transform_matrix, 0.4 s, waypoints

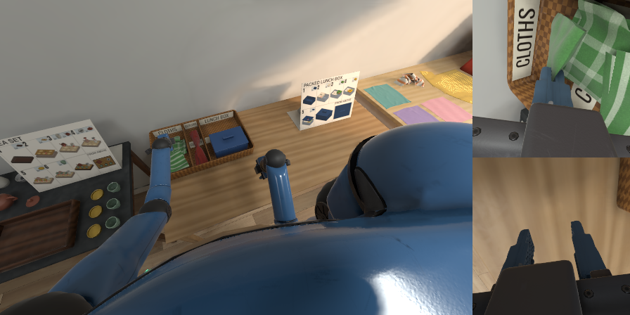R 381 -260 883, 26 0 -96, 96 0 26, 47. L 767 152 855, 72 1 -69, -69 -1 -72, 3. Base. Camera 94 -24 1597, 49 -18 -85, -35 -94 0
right matrix: -0.004 0.965 0.262 0.381 1.000 0.003 0.002 -0.260 0.001 0.262 -0.965 0.883; gripper: 0.047
left matrix: 0.012 -0.694 0.720 0.767 -1.000 -0.007 0.011 0.152 -0.003 -0.720 -0.694 0.855; gripper: 0.003
base: 0.000 0.000 0.000

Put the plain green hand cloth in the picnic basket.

right matrix: -0.004 0.965 0.263 0.381 1.000 0.003 0.002 -0.260 0.001 0.263 -0.965 0.883
left matrix: 0.012 -0.694 0.720 0.763 -1.000 -0.006 0.011 0.152 -0.003 -0.720 -0.694 0.852; gripper: 0.000
